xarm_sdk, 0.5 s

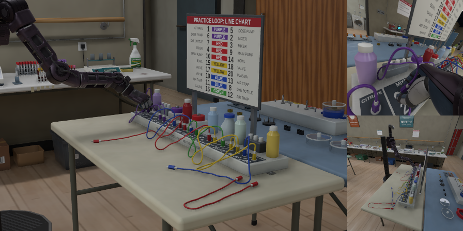R 476 -542 66, 46 -5 -89, 6 -99 9, 11, tips 12 22 104, 13 56 105, 5 36 62, -8 34 55, -18 33 50. Base. Camera -1297 -1733 526, 84 50 -22, 51 -86 0
arm.set_servo_cartesian([476.2, -541.6, 66.0, 174.3, -26.8, 6.3])
arm.set_gripper_position(117)
arm.move_thumb(12.4, 22.4, 104.3)
arm.move_index(12.6, 55.8, 105.0)
arm.move_middle(5.2, 36.4, 62.4)
arm.move_ring(-8.1, 33.6, 55.3)
arm.move_little(-18.0, 33.2, 50.3)
base.move(0.0, 0.0, 0.0)

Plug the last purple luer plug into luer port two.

arm.set_servo_cartesian([474.5, -542.1, 66.6, 174.0, -24.2, 7.9])
arm.set_gripper_position(115)
arm.move_thumb(12.3, 22.4, 104.3)
arm.move_index(12.5, 56.4, 104.9)
arm.move_middle(4.7, 37.0, 62.4)
arm.move_ring(-8.1, 34.2, 55.4)
arm.move_little(-17.8, 32.7, 49.9)
base.move(-0.1, 0.0, 0.0)
